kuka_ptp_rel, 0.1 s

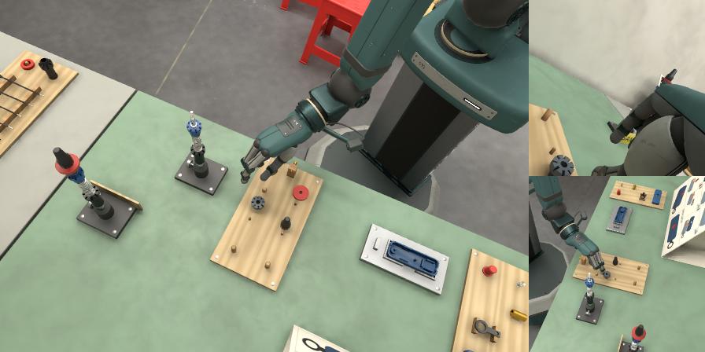R joints 9 33 134 -54 7, 589 -68 76, 51 -1 -86, 84 -23 50, 19, tips 15 24 124, 15 71 126, 7 44 74. Torso joints 587. Camera 831 161 718, -35 -30 -89, -75 66 7

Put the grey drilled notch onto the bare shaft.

PTP_REL {A1 -0.60, A2 1.26, A3 0.24, A4 -1.82, A5 -1.93}
GRIP(18.4)
